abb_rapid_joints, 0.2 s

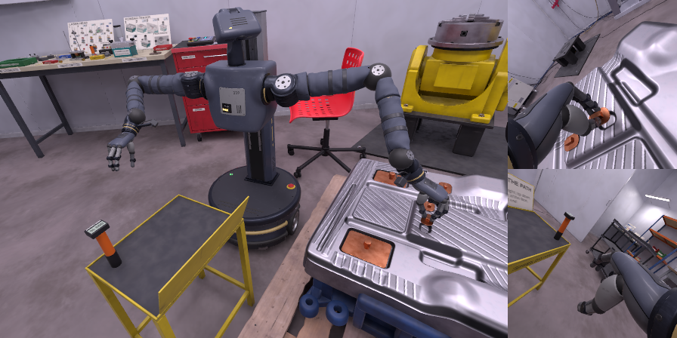R joints 83 87 -97 132 25 -37 68, 502 -302 655, 40 10 -91, 90 15 41, 78, tips 15 0 124, 23 93 126, 6 93 125, -10 40 66, -22 39 60. L joints 51 107 -96 88 41 -38 104, 246 789 518, 2 12 -99, -17 -98 -12, 7, tips 15 -32 124, 24 -54 126, 6 -55 125, -10 -43 56, -22 -42 51. Torso joints 355. Base. Camera 1072 581 1174, -74 -39 -54, -42 90 -8
T_ROB_R: MoveAbsJ [82.6,87.3,-96.8,131.6,25.2,-36.8,68.5], vmax, fine, tool0;
T_ROB_R: g_MoveTo 77.5;
T_ROB_R: Set_thumb [14.9,0.5,124.1];
T_ROB_R: Set_index [23.5,93.2,125.5];
T_ROB_R: Set_middle [5.9,92.8,125.3];
T_ROB_R: Set_ring [-10.2,40.1,66.4];
T_ROB_R: Set_little [-21.6,39.3,60.0];
T_ROB_L: MoveAbsJ [51.2,107.1,-95.9,88.0,41.2,-38.3,103.8], vmax, fine, tool0;
T_ROB_L: g_MoveTo 7.4;
T_ROB_L: Set_thumb [14.8,-32.0,124.4];
T_ROB_L: Set_index [23.9,-53.6,126.2];
T_ROB_L: Set_middle [6.1,-55.2,125.3];
T_ROB_L: Set_ring [-10.0,-42.5,56.1];
T_ROB_L: Set_little [-21.8,-41.6,50.8];
Set_torso [355.2];
Set_base [0.0,0.0,0.0];

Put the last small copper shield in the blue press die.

T_ROB_L: MoveAbsJ [51.1,105.7,-97.6,86.8,39.8,-37.6,106.4], vmax, fine, tool0;
T_ROB_L: g_MoveTo 0.0;
T_ROB_L: Set_thumb [17.4,-45.0,120.4];
T_ROB_L: Set_index [22.1,-46.0,123.4];
T_ROB_L: Set_middle [5.7,-49.5,122.5];
T_ROB_L: Set_ring [-10.5,-42.1,56.7];
T_ROB_L: Set_little [-21.1,-40.9,51.3];
Set_base [0.0,0.1,0.0];
